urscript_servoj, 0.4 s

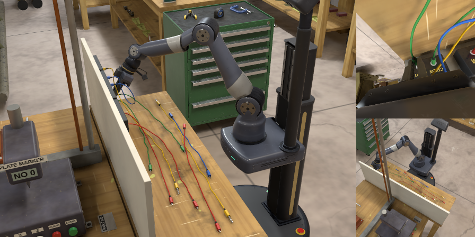R joints 38 38 69 28 48 -52, 594 -317 76, 57 0 -82, 2 100 1, 11. Torso joints 426. Base. Camera 890 1478 1051, -27 -80 -53, -94 33 -3
servoj([0.6632, 0.6648, 1.1995, 0.4945, 0.8345, -0.8991])
rq_move(229)
set_torso([0.426])
set_base([0.000, 0.000, 0.0000])

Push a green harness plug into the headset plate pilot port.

servoj([0.6583, 0.6775, 1.1817, 0.4938, 0.8390, -0.8999])
rq_move(255)
set_base([0.000, 0.000, 0.0001])
